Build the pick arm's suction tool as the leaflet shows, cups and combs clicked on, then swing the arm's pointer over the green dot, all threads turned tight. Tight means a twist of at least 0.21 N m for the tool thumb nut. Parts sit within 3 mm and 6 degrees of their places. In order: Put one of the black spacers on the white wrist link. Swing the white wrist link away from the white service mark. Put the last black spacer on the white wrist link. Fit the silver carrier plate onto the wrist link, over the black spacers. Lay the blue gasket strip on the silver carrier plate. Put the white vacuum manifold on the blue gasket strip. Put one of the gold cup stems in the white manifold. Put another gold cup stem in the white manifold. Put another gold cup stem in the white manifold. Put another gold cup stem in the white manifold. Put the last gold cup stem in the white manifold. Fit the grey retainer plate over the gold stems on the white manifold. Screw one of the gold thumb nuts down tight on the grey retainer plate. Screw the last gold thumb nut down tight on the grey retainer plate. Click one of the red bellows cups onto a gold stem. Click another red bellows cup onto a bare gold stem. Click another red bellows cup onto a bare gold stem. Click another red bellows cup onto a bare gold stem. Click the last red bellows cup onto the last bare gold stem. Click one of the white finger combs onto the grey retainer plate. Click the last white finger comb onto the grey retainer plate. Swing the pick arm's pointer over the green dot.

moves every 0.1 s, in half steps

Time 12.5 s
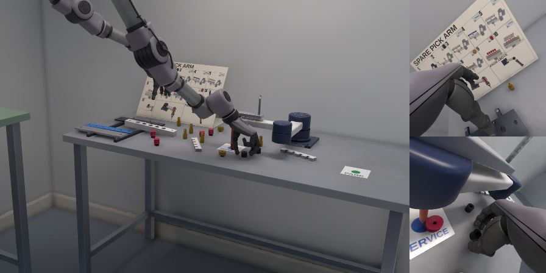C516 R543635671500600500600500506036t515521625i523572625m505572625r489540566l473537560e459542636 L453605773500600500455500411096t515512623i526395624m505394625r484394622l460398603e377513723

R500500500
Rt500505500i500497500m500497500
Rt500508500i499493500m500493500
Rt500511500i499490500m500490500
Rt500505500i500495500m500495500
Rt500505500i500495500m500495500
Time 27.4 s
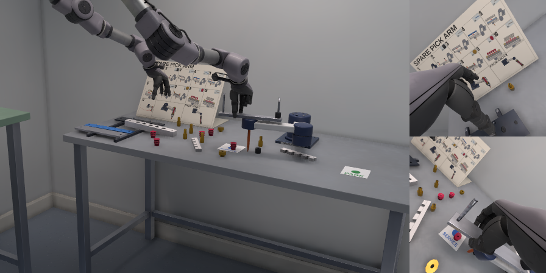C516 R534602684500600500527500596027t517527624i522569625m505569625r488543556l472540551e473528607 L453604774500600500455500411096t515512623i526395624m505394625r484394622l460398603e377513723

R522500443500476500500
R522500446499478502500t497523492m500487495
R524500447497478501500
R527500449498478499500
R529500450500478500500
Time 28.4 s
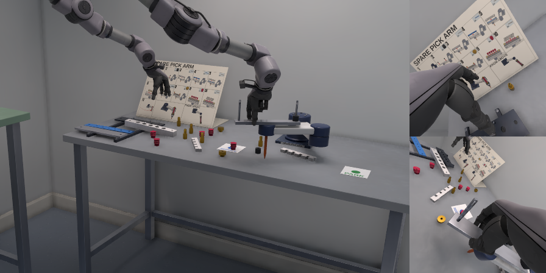C516 R548602659500600500488500599027t516527624i522569625m505569625r488543556l472540551e486517613 L453605774500600500455500411096t515512623i526395624m505394625r484394622l460398603e377513723

R508500491
hold
hold
hold
R502500497500498500500
hold
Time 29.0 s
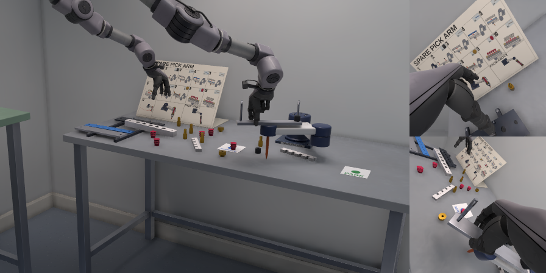C516 R549602658501600500487500599027t516527624i522569625m505569625r488543556l472540551e486517615 L453605774500600500455500411096t515512623i526395624m505394625r484394622l460398603e377513723

hold
hold
R500500500t498512497i500494499m500493498
R500498500500500500500t501500500i500499500m500499500
R500486500t500499500i500501500m500501500
R500474500
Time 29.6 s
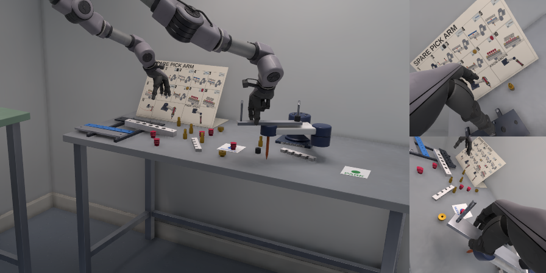C516 R549600658501600500487500599030t516525624i523570625m505570626r488543556l472540551e486516613 L453605774500600500455500411096t515512623i526395624m505394625r484394622l460398603e377513723

R503460499t500500499i500501500m500501500
R501454503t500499500r500499502l500499501
R499468518502506501500t500496500i500504500m500503500r500499505l500499504
R497484533502514501500i500503500r500499505l500499505
R496496551500524500500i500501500r500499506l500499505
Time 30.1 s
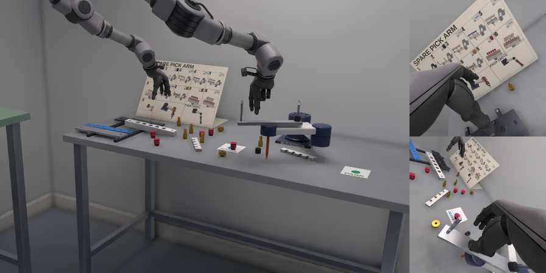C516 R549592663500600500494500600036t516522624i523573625m505573626r488541561l473539555e487512606 L453605773500600500455500411096t515512623i526395624m505394625r484394622l460398603e377513723

R493504563500530500500t499498500r500499505l500499504
R489508570500532500500r500499504l500499504
R486510573500534500500
R483510569500534500500r500500501
R480512567501536498500r500500501
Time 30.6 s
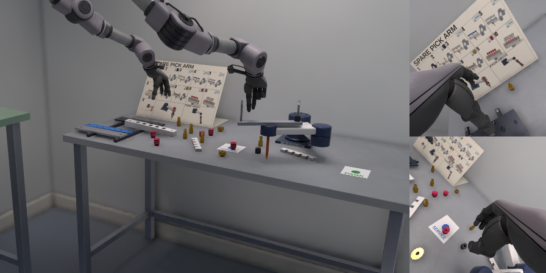C516 R546594681500600500525501597037t515521624i523572625m505573626r489540565l473538559e481522610 L454605773500600500455500411096t515512623i526395624m505394625r484394622l460398603e377513723

R476514565501536498500
R472516560501534498500
R471516557500534500500
R469516558500534500500
R464516558499534497500
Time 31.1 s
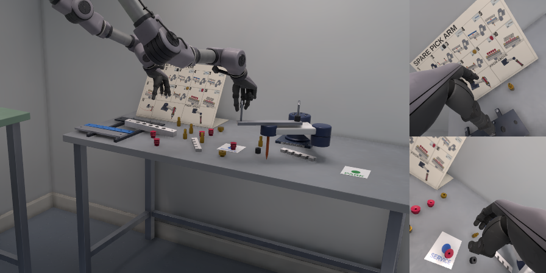C516 R538598698500600500555500583037t515521624i523572625m505573626r489540566l473538560e469535620 L454605773500600500455500411096t515512623i526395624m505394625r484394622l460398603e377513723

R462518554499536497500
R461520551500536500500
R459520550500534500500
R456520548498534499500
R451522545498534499500
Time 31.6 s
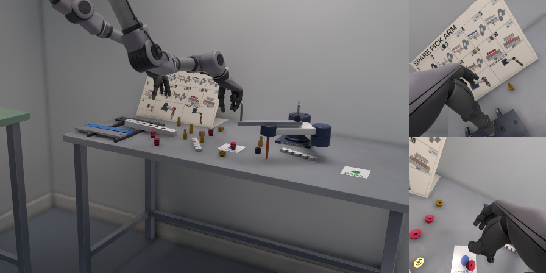C516 R526603711500600500579500561037t515521624i523572625m505573626r489540566l473538560e454544635 L453605773500600500455500411096t515512623i526395624m505394625r484394622l460398603e377513723

R450520542500534500500
R448522541500536500500
R446522540500534500500
R443524538500534500500
R441524533498534499500
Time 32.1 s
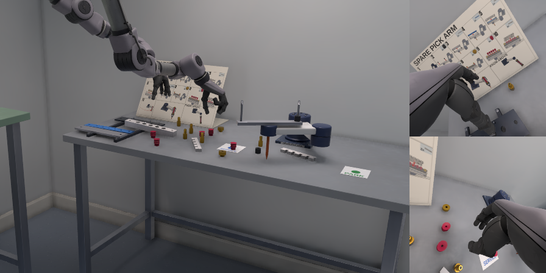C516 R511609722500600500595500532037t515521624i523572625m505573626r489540566l473538560e440547649 L453605773500600500455500411096t515512623i526395624m505394625r484394622l460398603e377513723

R437526533498534499500
R435530529500532500500
R437532526500530500500
R457526514500522500500
R477518507500512500500
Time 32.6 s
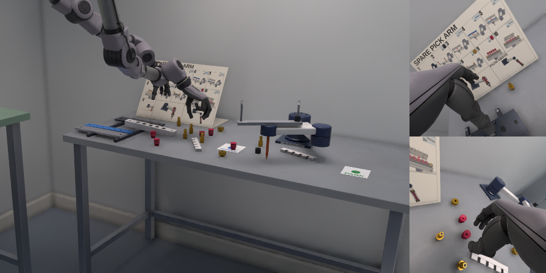C516 R496616728500600500600500507037t515521624i523572625m505573626r489540566l473538560e429546660 L453605774500600500455500411096t515512623i526395624m505394625r484394622l460398603e377513723

R493510500
hold
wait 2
B499497500
B497487500
B495472499
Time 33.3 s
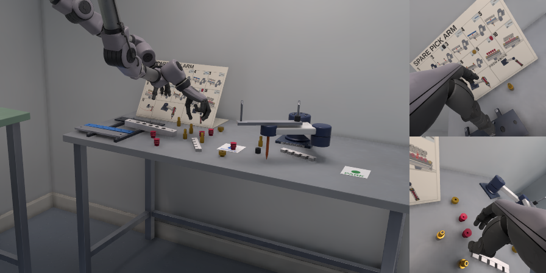C516 R496617728500600500600500506037t515521624i523572625m505573626r489540566l473538560e430546659 L454604773500600500455500411096t515512623i526395624m505394625r484394622l460398603e379513722

B493459499
B491449499
R501500498 B490443499
B490441499
B491443499
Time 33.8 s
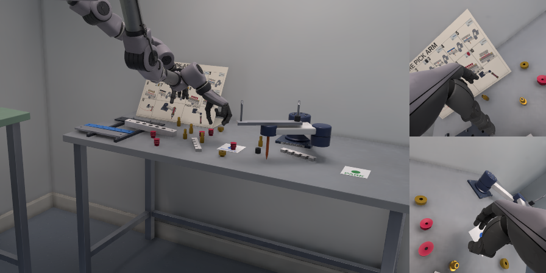C516 R517617712500600500600500506037t515521624i523572625m505573626r489540566l473538560e452546643 L475605757500600500455500411096t515512623i526395624m505394625r484394622l460398603e402513705

B492449499
B493460500
B495474500
B498488500
hold
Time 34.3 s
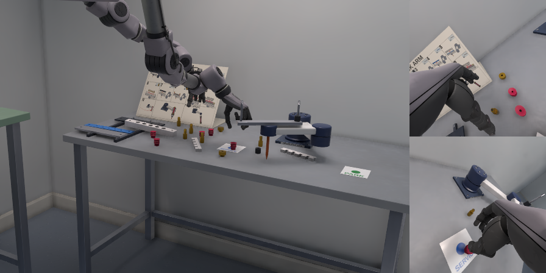C516 R536617698500600500600500505037t515521624i523572625m505573626r489540566l473538560e468546631 L494605743500600500455500411096t515512623i526395624m505394625r484394622l460398603e417513693

hold
B500499500
B499497500
B499496500
B499495500
